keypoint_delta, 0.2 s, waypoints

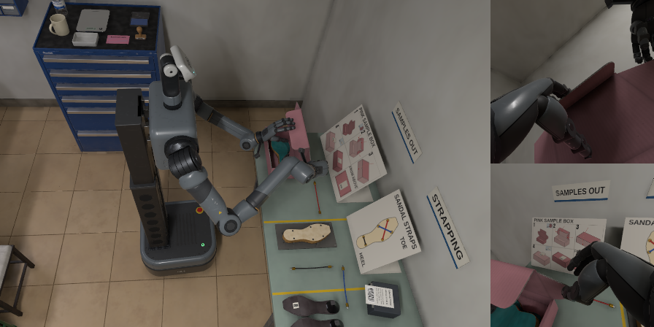R 427 1298 921, -5 77 64, 100 0 8, 32, tips 17 22 123, 26 71 125, 6 71 125, -13 40 67. L 344 1361 1145, 99 7 9, -7 100 -1, 96, tips 17 13 122, 29 -103 124, 6 -107 125, -18 -107 121. Base. Camera 1543, 7 82 57, 100 -9 0

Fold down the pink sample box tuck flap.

R501500501495500500504500501t500500501i500501500m500500499r500500501 L496498503499500500501501499t500495502i500502501m500505500r500505500 B500500500
